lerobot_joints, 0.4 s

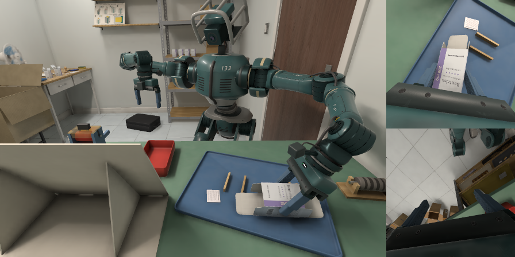R joints 117 66 -98 128 -71 97 -118, 333 -249 124, 0 0 -100, -2 100 0, 110. L joints 99 51 -110 51 -47 73 -74, 598 390 47, 21 -48 -85, -91 -41 1, 62. Torso joints 251. Base. Camera 1014 382 424, -78 -44 -44, -48 88 -3
{"right_j1.pos": 117.4, "right_j2.pos": 66.0, "right_j3.pos": -97.7, "right_j4.pos": 128.3, "right_j5.pos": -70.5, "right_j6.pos": 96.7, "right_j7.pos": -118.3, "right_grip.pos": 100, "left_j1.pos": 99.3, "left_j2.pos": 51.4, "left_j3.pos": -110.2, "left_j4.pos": 51.1, "left_j5.pos": -47.1, "left_j6.pos": 73.4, "left_j7.pos": -73.6, "left_grip.pos": 57, "t1.pos": 251.0, "forward.pos": 0.0, "left.pos": 0.0, "turn_left.pos": 0.0}

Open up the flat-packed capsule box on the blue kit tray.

{"right_j1.pos": 117.4, "right_j2.pos": 66.0, "right_j3.pos": -97.7, "right_j4.pos": 128.3, "right_j5.pos": -70.5, "right_j6.pos": 96.7, "right_j7.pos": -118.3, "right_grip.pos": 100, "left_j1.pos": 99.3, "left_j2.pos": 51.4, "left_j3.pos": -110.2, "left_j4.pos": 51.1, "left_j5.pos": -47.0, "left_j6.pos": 73.4, "left_j7.pos": -73.6, "left_grip.pos": 54, "t1.pos": 251.0, "forward.pos": 0.0, "left.pos": -0.1, "turn_left.pos": 0.0}
